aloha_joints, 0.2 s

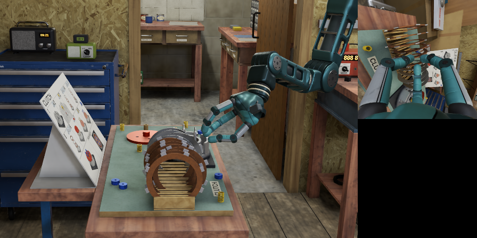R joints -43 17 95 12 -77 59, 517 353 191, 82 21 -54, 55 -58 60, 16, tips 0 -17 152, 14 8 152, -14 8 152. Torso joints 836. Base. Camera 581 1654 597, 1 -96 -27, -100 -2 2
[-0.743, 0.296, 1.650, 0.216, -1.338, 1.037, 0.11, 0.000, -0.017, 0.152, 0.014, 0.008, 0.152, -0.014, 0.008, 0.152, 0.836, 0.000, 0.000, 0.000]

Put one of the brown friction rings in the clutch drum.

[-0.813, 0.346, 1.557, 0.195, -1.152, 1.388, 0.11, 0.000, -0.017, 0.152, 0.014, 0.009, 0.152, -0.015, 0.008, 0.152, 0.836, 0.000, 0.000, 0.000]
